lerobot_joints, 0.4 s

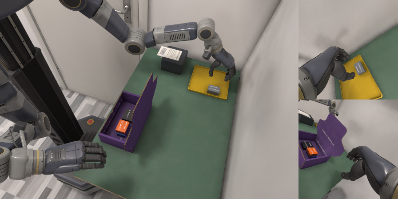R joints 25 2 26 128 66 -107 -53, 356 -244 1010, 34 26 -91, 72 55 42, 54, tips 15 12 125, 21 81 125, 4 81 125, -13 82 122, -28 84 109. L joints 19 49 -11 60 13 -71 -6, 672 313 931, 0 0 -100, -100 -4 0, 52, tips 15 -13 124, 21 -80 126, 4 -80 125, -13 -80 122, -28 -83 109. Torso joints 621. Base. Camera 581 -388 1605, -19 56 -81, 94 35 2
{"right_j1.pos": 25.0, "right_j2.pos": 2.5, "right_j3.pos": 26.4, "right_j4.pos": 128.1, "right_j5.pos": 66.2, "right_j6.pos": -107.1, "right_j7.pos": -52.9, "right_grip.pos": 57, "right_thumb_x.pos": 14.7, "right_thumb_y.pos": 11.8, "right_thumb_z.pos": 124.7, "right_index_x.pos": 21.0, "right_index_y.pos": 81.1, "right_index_z.pos": 125.2, "right_middle_x.pos": 4.0, "right_middle_y.pos": 81.1, "right_middle_z.pos": 125.5, "right_ring_x.pos": -12.8, "right_ring_y.pos": 81.9, "right_ring_z.pos": 122.0, "right_little_x.pos": -27.5, "right_little_y.pos": 84.1, "right_little_z.pos": 109.2, "left_j1.pos": 19.1, "left_j2.pos": 48.6, "left_j3.pos": -11.4, "left_j4.pos": 60.0, "left_j5.pos": 13.1, "left_j6.pos": -71.0, "left_j7.pos": -6.3, "left_grip.pos": 54, "left_thumb_x.pos": 14.9, "left_thumb_y.pos": -13.1, "left_thumb_z.pos": 124.5, "left_index_x.pos": 21.2, "left_index_y.pos": -80.3, "left_index_z.pos": 125.6, "left_middle_x.pos": 4.3, "left_middle_y.pos": -80.1, "left_middle_z.pos": 125.2, "left_ring_x.pos": -12.6, "left_ring_y.pos": -80.4, "left_ring_z.pos": 121.8, "left_little_x.pos": -27.7, "left_little_y.pos": -82.7, "left_little_z.pos": 109.4, "t1.pos": 621.0, "forward.pos": 0.0, "left.pos": 0.0, "turn_left.pos": 0.0}

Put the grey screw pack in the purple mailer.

{"right_j1.pos": 24.9, "right_j2.pos": 2.5, "right_j3.pos": 26.3, "right_j4.pos": 128.1, "right_j5.pos": 66.2, "right_j6.pos": -107.1, "right_j7.pos": -52.9, "right_grip.pos": 56, "right_thumb_x.pos": 14.4, "right_thumb_y.pos": 11.8, "right_thumb_z.pos": 124.7, "right_index_x.pos": 21.2, "right_index_y.pos": 81.7, "right_index_z.pos": 125.3, "right_middle_x.pos": 4.1, "right_middle_y.pos": 80.7, "right_middle_z.pos": 125.5, "right_ring_x.pos": -12.8, "right_ring_y.pos": 81.5, "right_ring_z.pos": 122.0, "right_little_x.pos": -27.6, "right_little_y.pos": 84.2, "right_little_z.pos": 108.9, "left_j1.pos": 18.3, "left_j2.pos": 47.2, "left_j3.pos": -11.5, "left_j4.pos": 54.7, "left_j5.pos": 13.8, "left_j6.pos": -64.5, "left_j7.pos": -8.5, "left_grip.pos": 74, "left_thumb_x.pos": 14.9, "left_thumb_y.pos": -2.1, "left_thumb_z.pos": 124.5, "left_index_x.pos": 21.2, "left_index_y.pos": -91.3, "left_index_z.pos": 125.6, "left_middle_x.pos": 4.3, "left_middle_y.pos": -92.1, "left_middle_z.pos": 125.1, "left_ring_x.pos": -12.6, "left_ring_y.pos": -92.4, "left_ring_z.pos": 121.7, "left_little_x.pos": -27.7, "left_little_y.pos": -93.7, "left_little_z.pos": 107.4, "t1.pos": 620.9, "forward.pos": -0.1, "left.pos": 0.0, "turn_left.pos": 0.0}
